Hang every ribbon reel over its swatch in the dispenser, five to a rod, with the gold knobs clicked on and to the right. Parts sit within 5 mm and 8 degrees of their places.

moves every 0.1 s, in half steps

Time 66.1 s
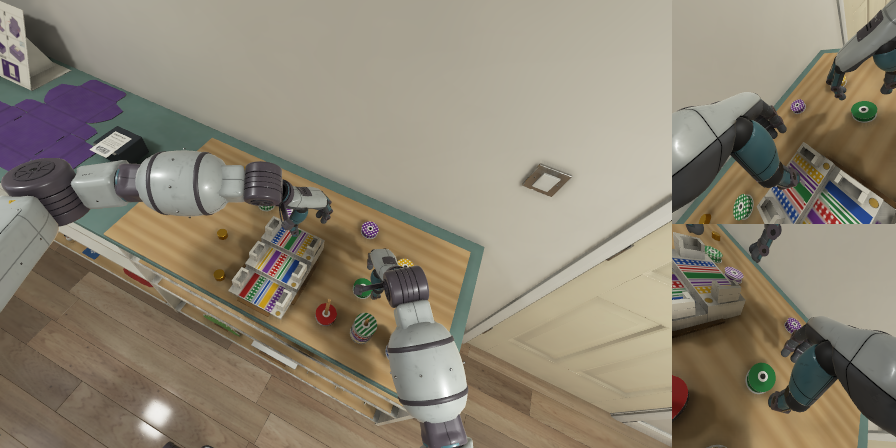C555 R551714350501600501502499600073t521511653i530604655m505605655e575684215 L499693383499600501421500439073t522489653i530396655m505396655e366645358

R454538497 L424512593500490500500e439494493
R481526498 L424512593500490500500
L425518590500492500500
L427534585500492500500
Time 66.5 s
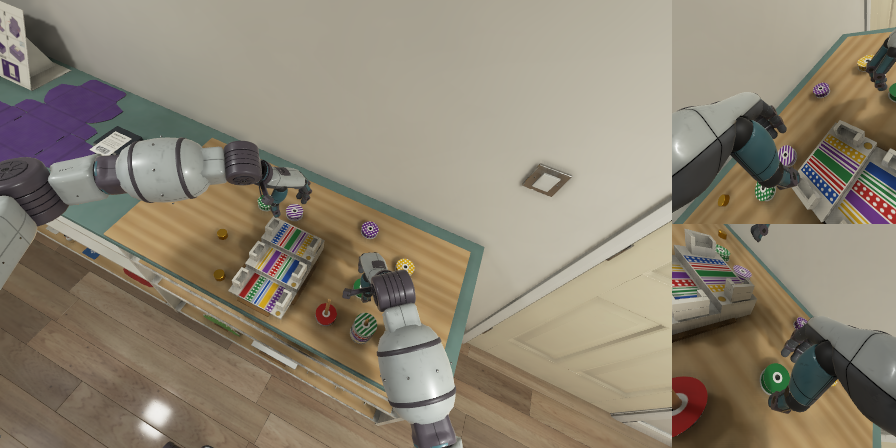C555 R547719350500600500502500600073t521511653i530604655m505605655e573687214 L486695399499600500424500435073t522489653i530396655m505396655e354644356

L430546583500492500500e461510487
L432556582500492500500e466510489
L435562579503492501500e473514488
L437572573501492502500e477522489
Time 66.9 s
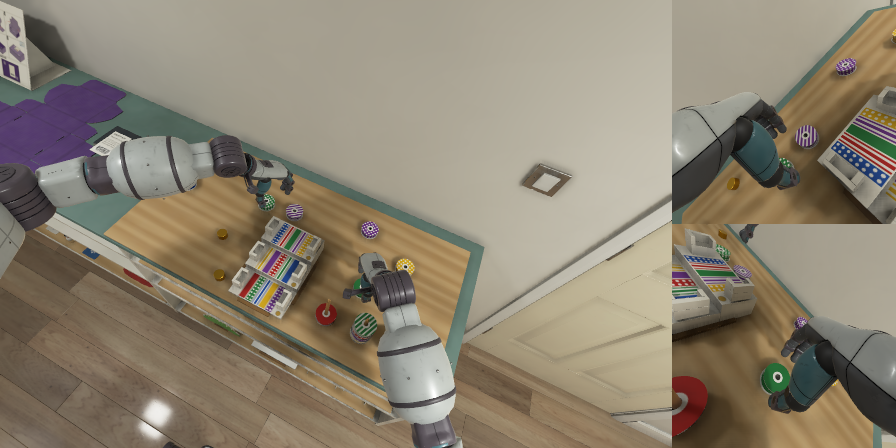C555 R547719350500600500502500600073t521511653i530604655m505605655e572687214 L470708417499600500429499430073t522489653i530396655m505396655e347647354

L443568568502492499500e484522490
L455566551
L472558530
L491534513
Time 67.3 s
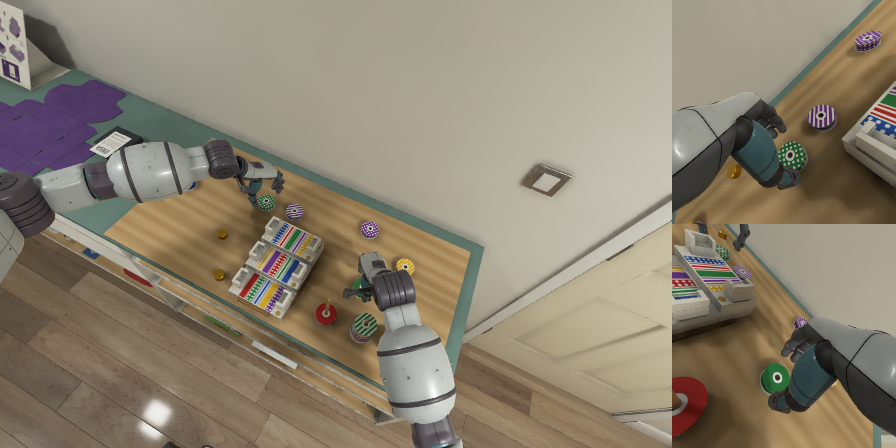C555 R547719350500600500502500600073t521511653i530604655m505605655e573687214 L462720427499600500430500428073t522489653i530396655m505396655e345651352

R500500500 L497514503
hold
hold
hold
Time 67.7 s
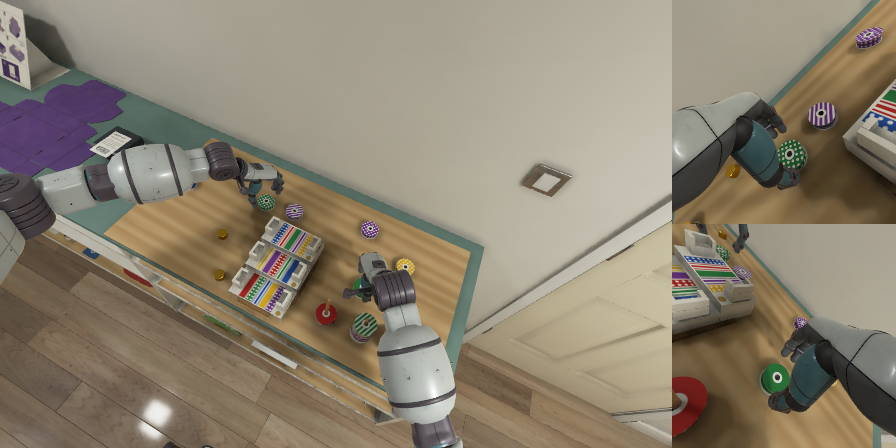C555 R547719350500600500502500600073t521511653i530604655m505605655e573687214 L462720427499600500430500428073t522489653i530396655m505396655e345652352

R500522500t500506500i499497500m501496500 L500520500t500496500i500504500m500504500
R500540500t500507500i499493500m501493500 L500540500t500493500i500507500m500507500
R498546501i500490500m500490500 L499546498t500490500i500510500m500510500
R499530503t500504500i500495500m500495500 L502530499t500491500i500505500m500505500
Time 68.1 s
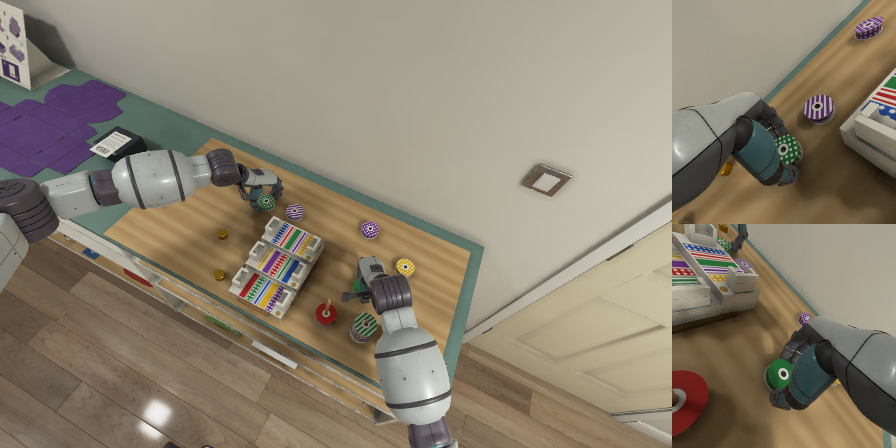C555 R547725350500600500502500600059t522518653i530596655m506597655e571689214 L462727427499600500430500428058t522482653i530404655m506404655e346655351

R500514500t500503500i500495500m500495500 L501512502500498500500t500497500i500505500m500505500
Rt500503500m500497500 Lt500502500i501500500m500501500
Rt500504500 Lt501485497i500511498m500507498
R500498500t500508499i500495499m500497499 L501498497t502466492i500522496m501511497
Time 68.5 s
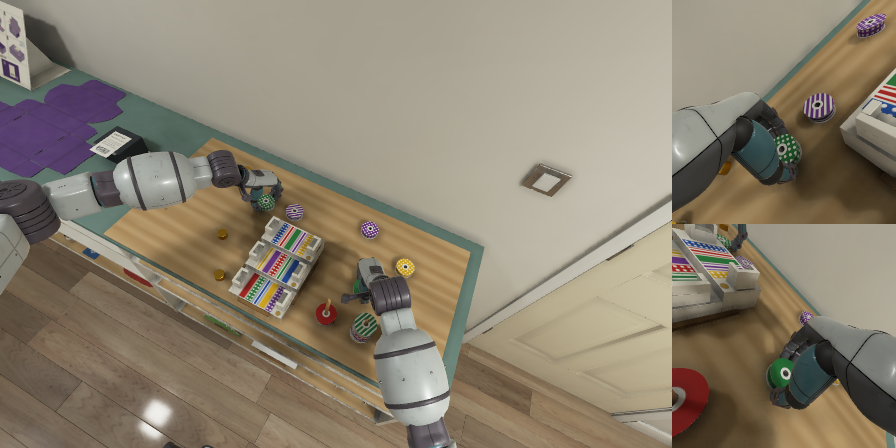C555 R547726350500600500502500600054t521519653i530594655m506594655e571690213 L462728427499600500431500427052t522479653i530407654m505406654e347656351

R500482500t502525496i500484497m500492498 L501482497t503459489i499526494m501514496
R501462497t503539490i500475494m500487496 L503458497500502500500t502467492i499522495m501512497e494476505
R506434489t503532492i499479495m500489497 L509430487t502471494i499520496m500513497e491464509
R509418476500502500500t502528494i499480496m501489497e528462489 L515414471500504500500t501477496i499516497m500510498
